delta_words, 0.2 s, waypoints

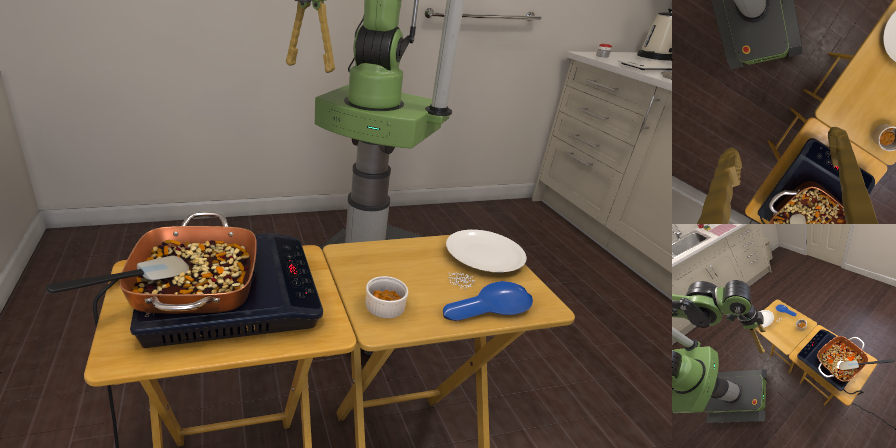R -48 237 1177, 0 100 0, 86 0 -52, 92. Camera 667, 3 49 87, 100 -5 0

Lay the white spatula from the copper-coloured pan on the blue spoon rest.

R left 23 down 14 near 34 ccw 6 tipleft 1 close 3
